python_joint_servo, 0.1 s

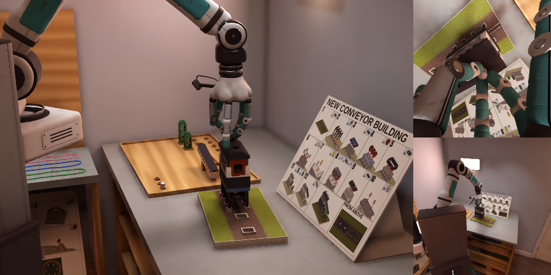R joints 51 25 105 0 50 -1, 388 -406 201, 0 0 -100, 64 -77 0, 8, tips 0 -11 146, 98 -32 141, 8 10 146, -7 10 146, -90 -29 145. Torso joints 763. Base. Camera -912 -1141 661, 81 50 -30, 52 -85 -2
arm.servo_j([0.891, 0.441, 1.826, -0.002, 0.874, -0.016])
arm.gripper.move(0.008)
arm.move_thumb(0.000, -0.011, 0.146)
arm.move_index(0.098, -0.032, 0.141)
arm.move_middle(0.008, 0.010, 0.146)
arm.move_ring(-0.007, 0.010, 0.146)
arm.move_little(-0.090, -0.029, 0.145)
torso.move(0.763)
base.move(0.000, 0.000, 0.000)

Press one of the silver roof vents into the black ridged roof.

arm.servo_j([0.891, 0.444, 1.822, -0.002, 0.874, -0.016])
arm.gripper.move(0.000)
arm.move_thumb(0.000, 0.003, 0.137)
arm.move_index(0.100, -0.032, 0.140)
arm.move_middle(0.000, -0.002, 0.138)
arm.move_ring(0.001, 0.000, 0.139)
arm.move_little(-0.090, -0.030, 0.145)
